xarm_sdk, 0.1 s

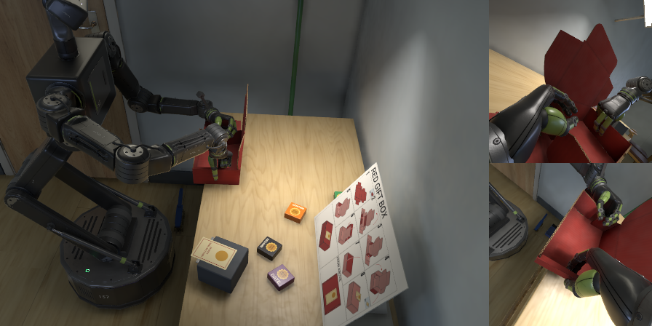R 503 -141 823, 0 -29 -96, 5 95 -29, 12, tips 15 42 123, 23 68 124, 6 70 123, -10 43 53, -22 42 51. L 514 60 849, 0 -99 -13, -96 4 -29, 4, tips 17 -40 123, 24 -58 125, 7 -60 125, -10 -41 65, -22 -40 59. Base. Camera 640 -1244 1888, -2 74 -67, 100 5 2
right.set_servo_cartesian([502.9, -141.3, 823.3, -162.9, 1.1, 177.4])
right.set_gripper_position(105)
right.move_thumb(14.8, 42.4, 123.4)
right.move_index(23.5, 68.4, 124.1)
right.move_middle(6.1, 70.2, 123.4)
right.move_ring(-10.0, 43.1, 53.2)
right.move_little(-21.9, 42.1, 51.0)
left.set_servo_cartesian([514.2, 59.9, 849.3, -114.6, -71.2, -156.6])
left.set_gripper_position(36)
left.move_thumb(17.1, -40.1, 123.3)
left.move_index(23.6, -58.5, 125.1)
left.move_middle(7.0, -59.7, 125.0)
left.move_ring(-9.9, -40.7, 64.8)
left.move_little(-21.7, -39.5, 58.8)
base.move(0.0, 0.0, 0.0)

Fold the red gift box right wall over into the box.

right.set_servo_cartesian([500.7, -146.8, 817.6, -162.6, -0.2, 176.9])
right.set_gripper_position(383)
right.move_thumb(14.8, 15.9, 123.4)
right.move_index(23.5, 85.1, 125.1)
right.move_middle(6.1, 85.9, 124.4)
right.move_ring(-10.0, 41.1, 57.2)
right.move_little(-21.4, 40.6, 54.0)
left.set_servo_cartesian([514.4, 59.6, 840.9, -114.7, -72.3, -156.3])
left.set_gripper_position(71)
left.move_thumb(14.7, -35.8, 123.7)
left.move_index(23.6, -58.5, 125.0)
left.move_middle(5.8, -58.5, 124.7)
left.move_ring(-9.9, -40.8, 65.0)
left.move_little(-21.5, -39.5, 58.9)
